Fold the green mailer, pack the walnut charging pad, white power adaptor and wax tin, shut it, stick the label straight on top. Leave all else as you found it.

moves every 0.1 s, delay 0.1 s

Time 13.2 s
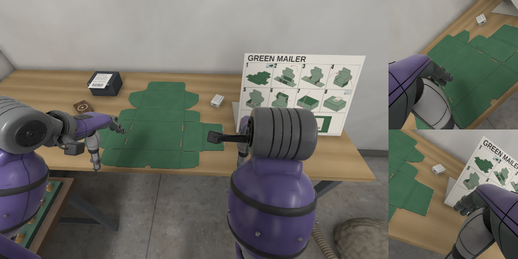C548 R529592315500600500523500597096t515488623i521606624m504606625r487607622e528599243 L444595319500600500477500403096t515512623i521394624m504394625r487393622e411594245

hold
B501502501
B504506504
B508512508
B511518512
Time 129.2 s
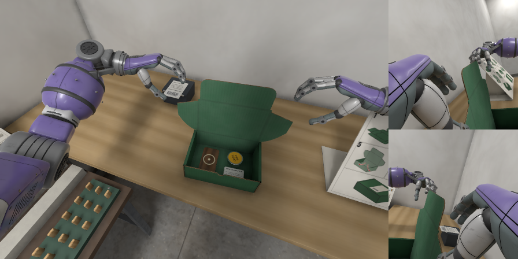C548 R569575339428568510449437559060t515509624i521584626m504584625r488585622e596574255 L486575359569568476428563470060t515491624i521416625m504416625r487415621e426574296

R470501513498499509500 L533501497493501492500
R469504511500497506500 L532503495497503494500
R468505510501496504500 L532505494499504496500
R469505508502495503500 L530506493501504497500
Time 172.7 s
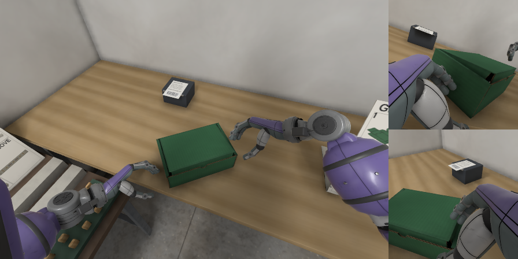C548 R537610333443579479463498593060t515510624i521584626m504584626r487585622e590582251 L466632311586551502491519402060t515491624i521416625m504415625r487415622e396581227

R508531528495505512500
R500536523495505511500
R492536514496504507500
R488533505498502504500
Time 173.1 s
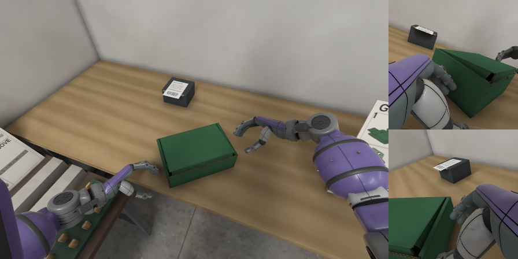C548 R539622344429566477469499595060t515510624i521584626m504584626r487585622e579583260 L466632311586551502491519402060t515491624i521416625m504415625r487415622e396581227

R489520500499501502500 L502500500
R492507499 L505500501
R493501498 L506500502
R493500497 L505500502
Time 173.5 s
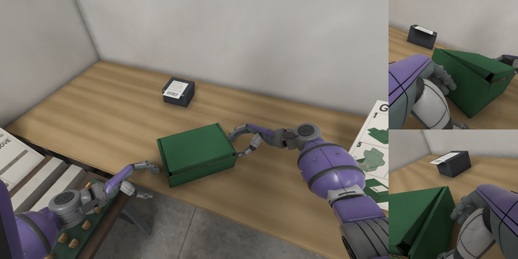C548 R534629345427564477470500595060t515510624i521584626m504584626r487585622e576585261 L468632311586551501491519402060t515491624i521416625m504415625r487415622e397581227

R493500497 L505500502
R494500498 L506500502
R495501498 L506500502
R496501499500500500500 L506500501
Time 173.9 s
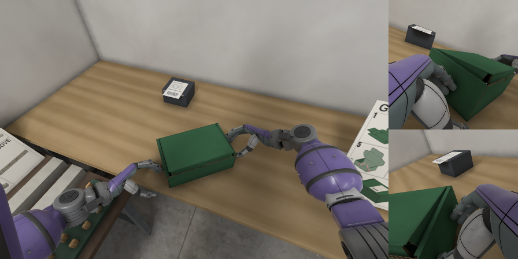C548 R532629344427564478471500596060t514509624i520584625m504584626r487585622e576586260 L469632313586551502491519402059t515491624i520418625m504415625r487415622e397582228

L506501500i501496501
hold
Ri502500500 Li501493501
Rt503499501 Li502492500
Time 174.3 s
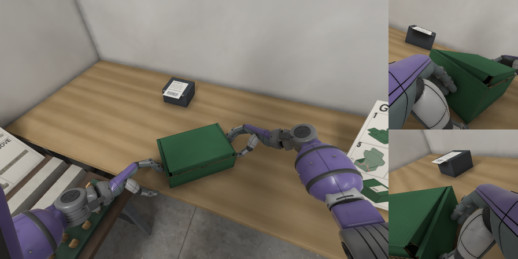C548 R532629344427565478471500596060t513510624i520584625m504584626r487585622e576586260 L470632313586551503492519402058t515491624i520420625m504415625r487415622e397582228

R496501498t504499501 L505501500i502491500
R498500497498501500500i502500500 L505499502498503500500i502490500
R499498495496503499500 L505496504496505499500i502489501
R501495494494505499500t506499500 L505493509493507498500i502488501
R502493493492507499500i502500500 L505490511491508497500
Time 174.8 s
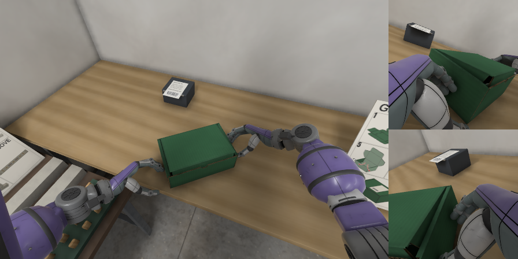C548 R534628343427565478474504597059t512510624i521585625m504584626r487585622e578586257 L470631314587550497488515402058t515491624i520420625m504415625r487415622e394580234

R503492492489508498500t507498500 L505488514490510497500i502487500
R503490492487509498500t508498501 L506486516488511497500i503487500
R503490494486509498500t509498501 L507485519486511497500i503486499
R503490495486508499500 L507486519486510498500
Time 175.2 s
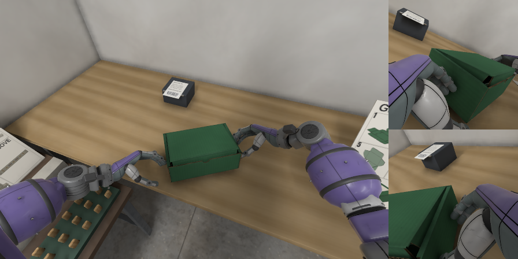C548 R538624341427565477488521597059t512510624i521585625m504584626r487585622e584585254 L471626320587544478476500403058t515491624i520419626m504415625r487415622e390574251

R503490495486508500500t510497500 L509486519486510498500i504485499e504490541
R503491496486509500500t510497500 L510487520486511498500
R504492496485509500500i502499501 L511488521486511499500
R504491497485509501500t510497500 L513488521486511500500
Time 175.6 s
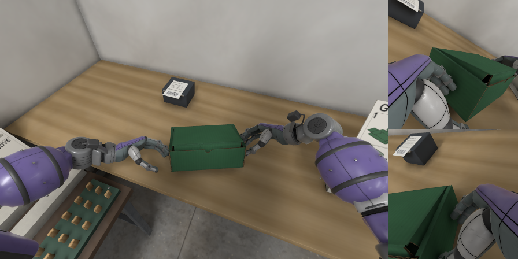C548 R542620339425561475502540591059t514510624i521585625m504584626r487585622e588582255 L473620328584535458463481409060t515491624i521416625m504415625r487415622e393571267

R504492497486509502500i502499501 L515490521486511500500
R505493497487509502500t510497500 L517491521487511500500
R506494498487508502500i502498500 L518492520487511501500
R505494498488508502500t509497500 L519493518488511501500
